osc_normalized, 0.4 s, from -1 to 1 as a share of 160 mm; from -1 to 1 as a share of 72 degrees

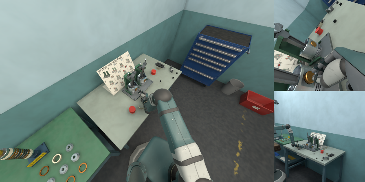R 421 549 67, 1 100 -1, 92 -2 -38, 0, tips 14 37 123, 26 52 126, 5 52 126. Base. Head 40 55. Camera -5 220 841, 44 37 -82, 64 -77 0

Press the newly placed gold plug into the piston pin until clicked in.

[-0.004, 0.102, 0.007, 0.001, 0.000, 0.016, 0.99, 0.033, 0.220, -0.115, -0.032, -0.105, -0.058, -0.015, -0.107, -0.069, 0.000, 0.000, 0.000, 0.000, 0.000]
